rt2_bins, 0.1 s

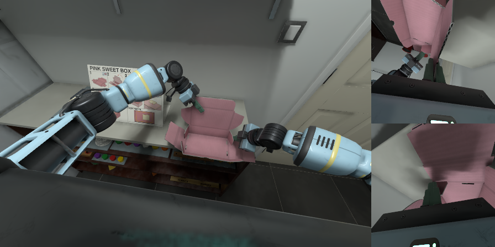R 523 -174 881, 47 35 -81, -88 20 -42, 0. L 577 7 1006, -11 -64 -76, 99 -2 -12, 3. Base. Head 9 49. Camera 120 11 1417, 65 10 -75, 15 -99 0

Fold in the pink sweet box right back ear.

0 130 140 128 128 128 128 255 128 128 128 128 128 128 255 128 128 128 128 128
